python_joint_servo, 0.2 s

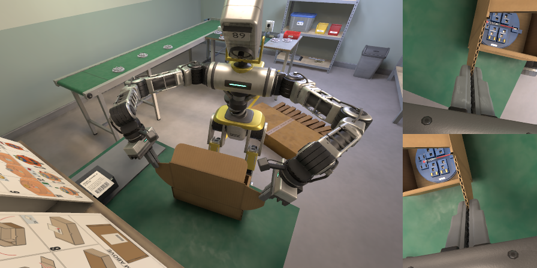R joints 91 41 -77 74 104 -90 -53, 539 -188 198, 2 37 -93, 100 -3 1, 2. L joints 94 39 -82 71 107 -89 -57, 545 185 199, 1 -37 -93, -100 1 -1, 2. Torso joints 407. Base. Camera 906 131 730, -70 -27 -66, -34 94 -3
right.servo_j([1.581, 0.707, -1.344, 1.287, 1.818, -1.571, -0.932])
right.gripper.move(0.002)
left.servo_j([1.634, 0.683, -1.428, 1.240, 1.873, -1.546, -1.000])
left.gripper.move(0.002)
torso.move(0.407)
base.move(0.000, 0.000, 0.000)

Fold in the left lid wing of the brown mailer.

right.servo_j([1.582, 0.725, -1.343, 1.325, 1.811, -1.554, -0.867])
right.gripper.move(0.000)
left.servo_j([1.637, 0.703, -1.426, 1.278, 1.870, -1.530, -0.941])
left.gripper.move(0.000)
